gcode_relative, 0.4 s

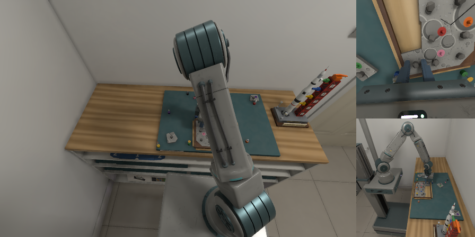R 474 77 48, 0 0 -100, -99 11 0, 24. Base. Camera -4 158 755, 57 6 -82, 10 -99 0

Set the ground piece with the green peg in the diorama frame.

G91 G1 X30.8 Y1.3 Z27.5 A0.0 B-0.1 C0.3 S24.3
